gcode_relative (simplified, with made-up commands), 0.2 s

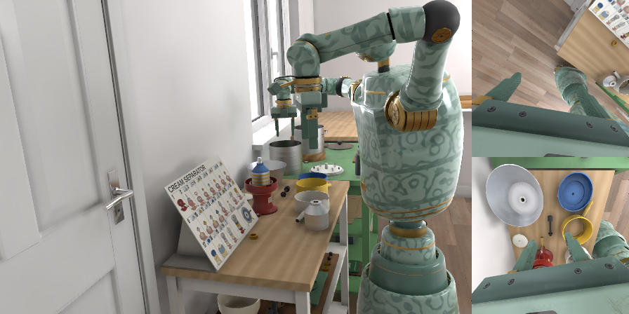R 366 -495 268, 0 0 -100, -99 12 0, 56. L 390 380 424, 0 0 -100, 0 -100 0, 110. Base. Camera 554 1473 662, 2 -97 -24, -100 0 -8

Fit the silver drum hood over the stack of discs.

T1 G91 G1 X-5.3 Y43.8 Z-10.9
